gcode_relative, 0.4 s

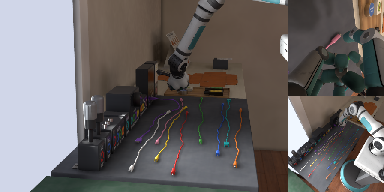R 608 -413 63, 6 -73 -68, -93 -28 23, 31, tips 0 15 123, 33 -11 147, 20 28 147, 17 -12 101, 23 8 78. Base. Camera 361 1780 519, 19 -96 -21, -98 -19 0

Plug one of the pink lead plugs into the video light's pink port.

G91 G1 X-0.3 Y-3.1 Z-1.4 A0.3 B0.2 C-3.4 S40.1
